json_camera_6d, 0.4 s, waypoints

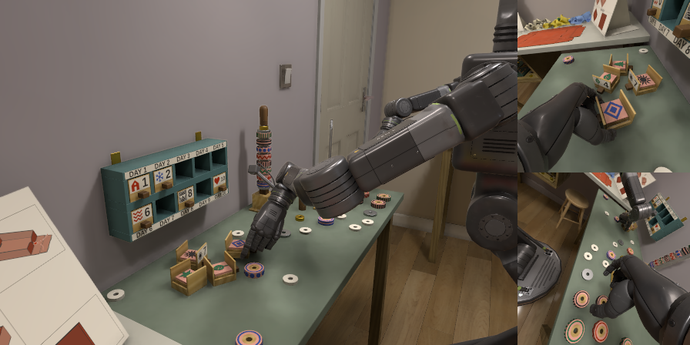R 414 -5 1272, 1 96 29, -73 21 -65, 45, tips 15 6 124, 15 88 125, 6 44 74, -10 40 66, -21 39 59. L -32 197 983, -46 82 35, 19 -29 94, 34, tips 15 -12 124, 15 -79 125, 7 -44 69, -10 -40 61, -21 -40 55. Base. Camera 499, -1 -96 -29
{"right": {"position": [0.414, -0.005, 1.272], "rotation": [0.686, 0.203, -0.699, -0.727, 0.209, -0.654], "gripper": 0.045, "thumb": [0.015, 0.006, 0.124], "index": [0.015, 0.088, 0.125], "middle": [0.006, 0.044, 0.074], "ring": [-0.010, 0.040, 0.066], "little": [-0.021, 0.039, 0.059]}, "left": {"position": [-0.032, 0.197, 0.983], "rotation": [-0.869, -0.495, 0.028, 0.194, -0.287, 0.938], "gripper": 0.034, "thumb": [0.015, -0.012, 0.124], "index": [0.015, -0.079, 0.125], "middle": [0.007, -0.044, 0.069], "ring": [-0.010, -0.040, 0.061], "little": [-0.021, -0.040, 0.055]}, "base": [0.000, 0.000, 0.000]}

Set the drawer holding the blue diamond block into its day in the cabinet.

{"right": {"position": [0.414, -0.005, 1.272], "rotation": [0.686, 0.203, -0.698, -0.727, 0.209, -0.654], "gripper": 0.045, "thumb": [0.015, 0.006, 0.124], "index": [0.015, 0.088, 0.125], "middle": [0.006, 0.044, 0.074], "ring": [-0.010, 0.040, 0.066], "little": [-0.021, 0.039, 0.059]}, "left": {"position": [-0.046, 0.124, 0.968], "rotation": [-0.820, -0.563, 0.102, 0.308, -0.283, 0.908], "gripper": 0.020, "thumb": [0.017, -0.037, 0.120], "index": [0.017, -0.055, 0.120], "middle": [0.007, -0.044, 0.064], "ring": [-0.010, -0.041, 0.058], "little": [-0.021, -0.041, 0.052]}, "base": [0.000, 0.000, 0.000]}
